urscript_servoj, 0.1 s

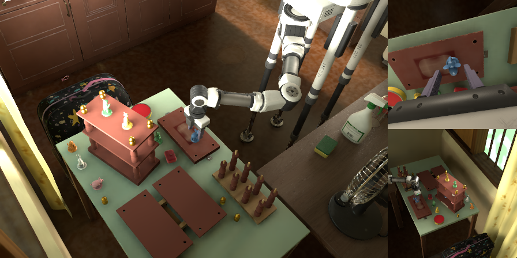R joints -51 80 81 84 -79 -97 -37, 814 88 81, 0 -1 -100, -7 100 -1, 55. Torso joints 602. Base. Camera 1393 803 1276, -38 -48 -79, -82 57 5
servoj([-0.8814, 1.3902, 1.4157, 1.4745, -1.3787, -1.7001, -0.6386])
rq_move(128)
set_torso([0.602])
set_base([0.000, 0.000, 0.0000])

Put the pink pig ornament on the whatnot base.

servoj([-0.8768, 1.4480, 1.3920, 1.4737, -1.4343, -1.7317, -0.6467])
